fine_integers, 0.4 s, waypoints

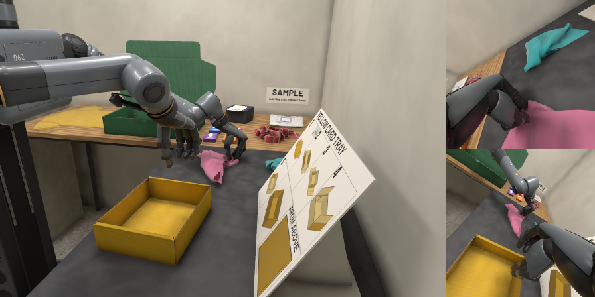R 580 -152 161, 0 1 -100, 30 95 1, 37, tips 16 20 124, 26 74 125, 6 74 124, -15 74 121. L 683 227 17, -4 -2 -100, -91 -40 4, 7, tips 16 -26 124, 24 -49 124, 6 -50 125, -13 -48 121. Base. Camera 803 -809 444, -15 92 -35, 99 16 1
58043,-15204,16113,-4766,-31000,-127,3679,1643,2032,12364,2596,7359,12477,560,7362,12443,-1499,7386,12085,68340,22682,1743,25992,-16951,-279,662,1593,-2605,12433,2360,-4860,12434,560,-4974,12483,-1266,-4817,12117,0,0,0

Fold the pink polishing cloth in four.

58124,-15165,16069,-4764,-30992,-120,3711,1588,2029,12362,2587,7365,12474,560,7356,12447,-1516,7373,12085,68401,22822,1509,26016,-16980,-266,48,1796,-4533,11952,2262,-4084,12142,560,-4670,12283,-1315,-4850,12109,4,0,1
